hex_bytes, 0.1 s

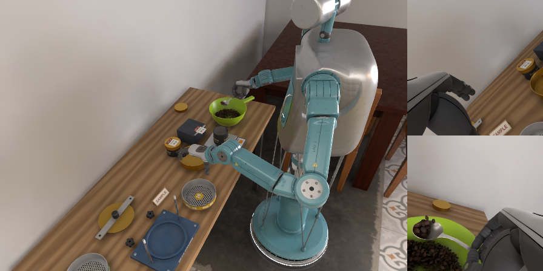R 128 950 1425, -40 91 -8, -60 -19 78, 0, tips 18 37 106, 19 55 109, 6 35 90. L -83 828 793, -25 95 16, 80 30 -52, 96, tips 15 12 123, 21 -106 124, 4 -106 125. Base. Camera 1076, -4 65 76, 100 6 0

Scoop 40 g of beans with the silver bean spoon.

8028057F3800800800FEC800800800800800800800800800800800800800800800000800800800800800800800800800800800800
